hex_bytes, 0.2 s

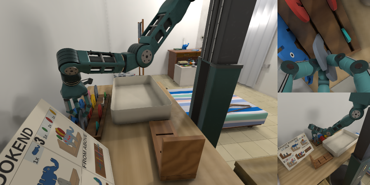R -257 304 446, 0 100 0, 60 0 -80, 0, tips 0 -6 150, 11 7 153, -5 3 151. Base. Camera 404, -1 42 91, 100 2 0

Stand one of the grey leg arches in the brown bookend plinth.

8058017EF800800800DA1800800800800800800800800800800800800
